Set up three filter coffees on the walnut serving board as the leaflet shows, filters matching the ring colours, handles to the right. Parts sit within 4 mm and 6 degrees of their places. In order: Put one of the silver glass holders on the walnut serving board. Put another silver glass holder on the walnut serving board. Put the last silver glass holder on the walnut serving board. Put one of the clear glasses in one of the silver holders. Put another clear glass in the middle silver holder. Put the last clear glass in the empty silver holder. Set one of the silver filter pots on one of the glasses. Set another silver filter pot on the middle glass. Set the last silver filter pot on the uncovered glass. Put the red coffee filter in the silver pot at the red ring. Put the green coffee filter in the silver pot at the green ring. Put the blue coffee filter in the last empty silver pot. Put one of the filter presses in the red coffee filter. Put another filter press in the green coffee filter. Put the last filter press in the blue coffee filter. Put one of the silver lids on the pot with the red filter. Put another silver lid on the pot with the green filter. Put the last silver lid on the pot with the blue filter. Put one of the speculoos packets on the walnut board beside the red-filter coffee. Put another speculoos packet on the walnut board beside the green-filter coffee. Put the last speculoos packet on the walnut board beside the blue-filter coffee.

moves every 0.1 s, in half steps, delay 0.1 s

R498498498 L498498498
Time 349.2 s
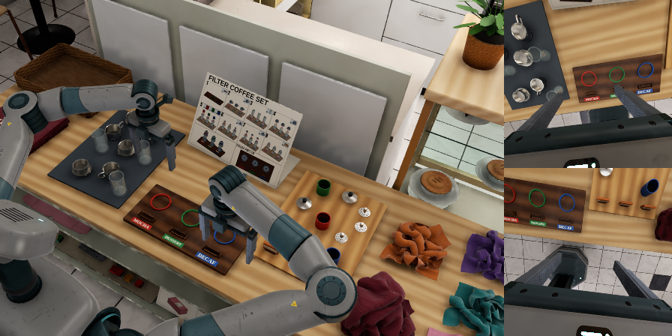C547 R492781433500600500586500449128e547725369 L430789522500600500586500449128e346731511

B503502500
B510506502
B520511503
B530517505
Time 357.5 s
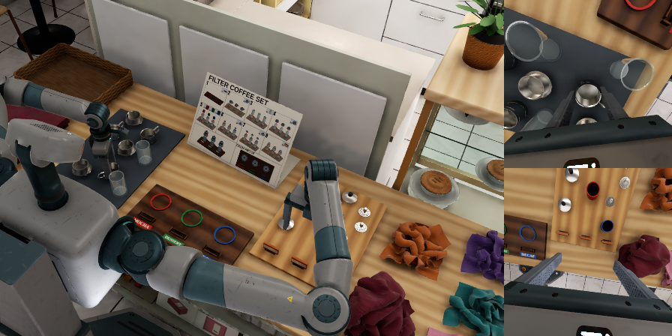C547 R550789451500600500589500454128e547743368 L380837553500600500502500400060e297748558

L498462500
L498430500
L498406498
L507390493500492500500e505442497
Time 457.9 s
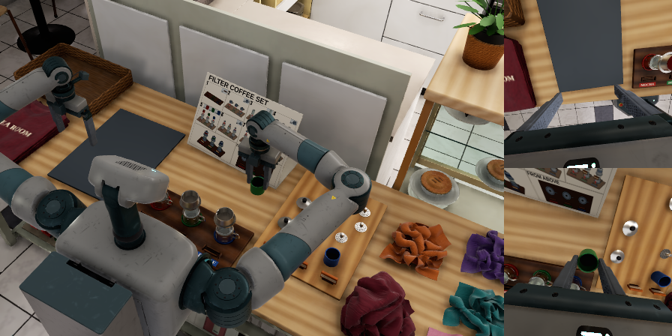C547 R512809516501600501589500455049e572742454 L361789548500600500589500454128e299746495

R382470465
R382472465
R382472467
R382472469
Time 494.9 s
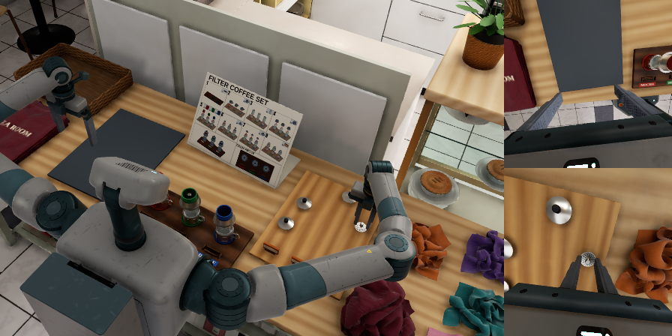C547 R606838499500600500589500454031e596758415 L361789548500600500589500454128e300747495

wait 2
R498496498
R492484497
R480470496
R450454493
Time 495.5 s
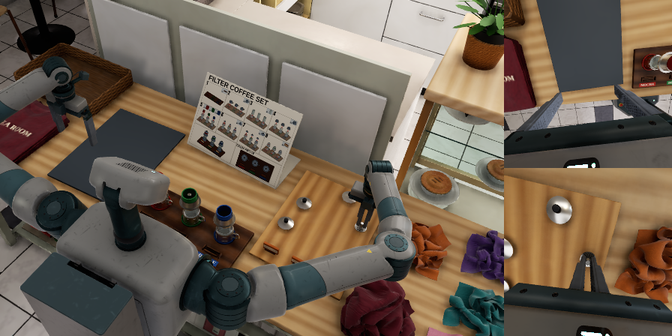C547 R606838499500600500589500454011e596758415 L361789548500600500589500454128e300747495

R419442489
R393438487
R381440485
R377444484
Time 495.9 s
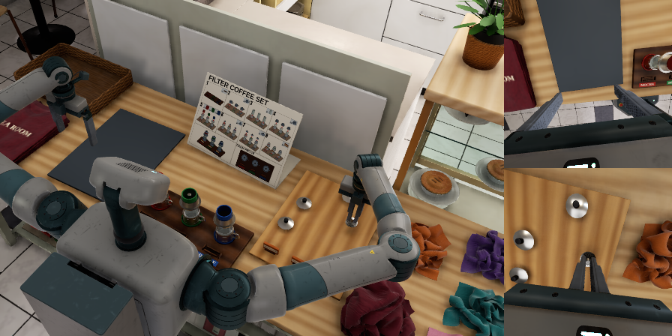C547 R594829498501600500589499454011e597754412 L361789548500600500589500454128e300747495

R375448484e496474513
R373448485e491474525
R371450483e488470532
R371452483
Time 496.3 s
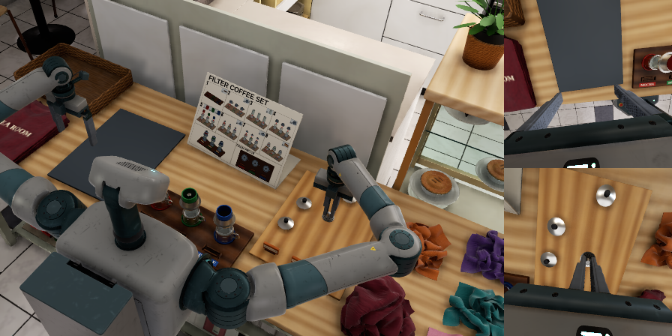C547 R572819495501600501589499454011e597749413 L361789548500600500589500454128e299746495

R371452483
R371454485
R369456485
R369456485
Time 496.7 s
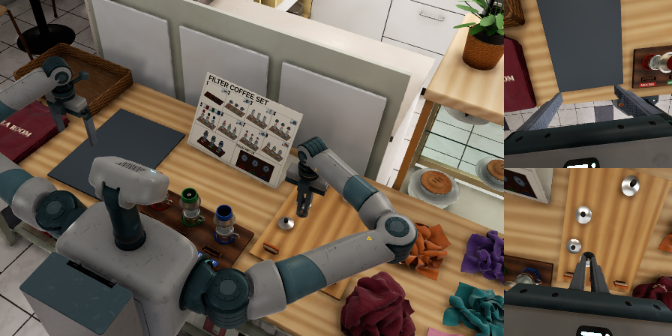C547 R549811493501600500589499454011e594744420 L361789548500600500589500454128e300746495

R369456483
R369460483
R369462483e449464578
R369464485
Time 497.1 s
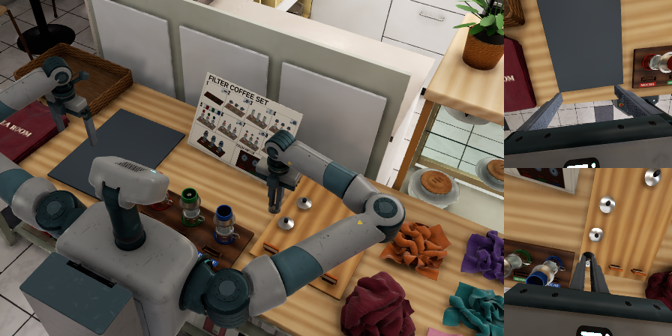C547 R525803490501600500589499454011e587740433 L361789548500600500589500454128e300746495

R369468483
R371476483
R379484484
R407498487
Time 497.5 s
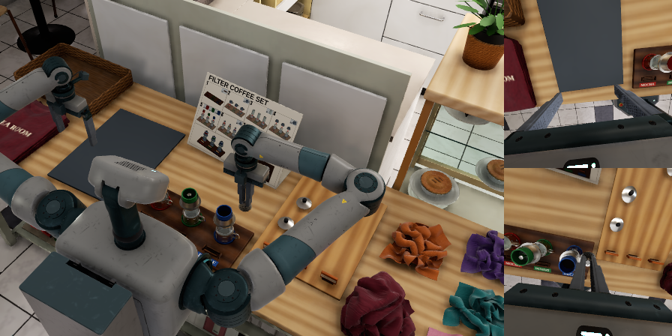C547 R501798488501600500589499454011e576733448 L361789548500600500589500454128e299746495

R439510489
R471512493
hold
hold
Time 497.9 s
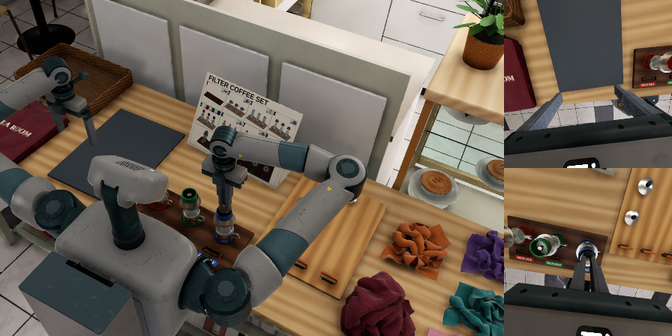C547 R488799486501600500589499454011e568733457 L361789548500600500589500454128e300746495

hold
hold
R498506498
R498516498
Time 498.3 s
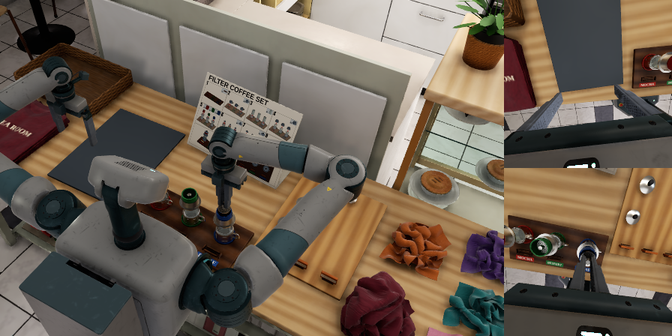C547 R488799486500600500589500454011e567733457 L361789548500600500589500454128e300746495

R501520496
R500520498
R502520498e502508500
R501524496
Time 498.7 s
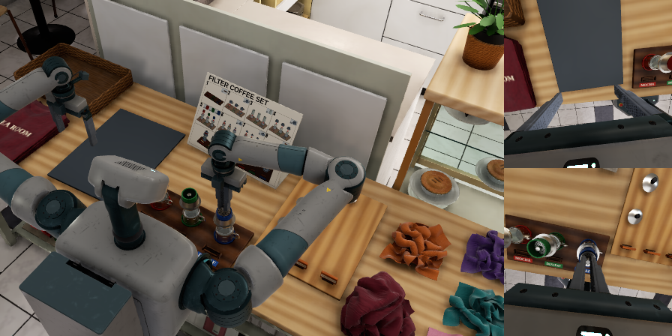C547 R488803486500600500589500454011e567735457 L361789548500600500589500454128e299746495

R501526496
R500524498
R500520498
R500516498
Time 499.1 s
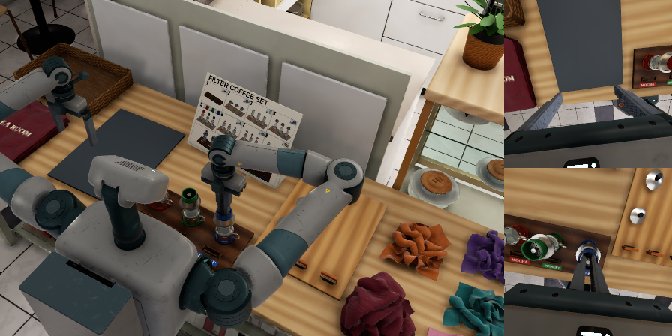C547 R488807486500600500589500454011e567738458 L361789548500600500589500454128e299746495

R500510498
R501504496502500500510
R501502496500500500503
R503500496
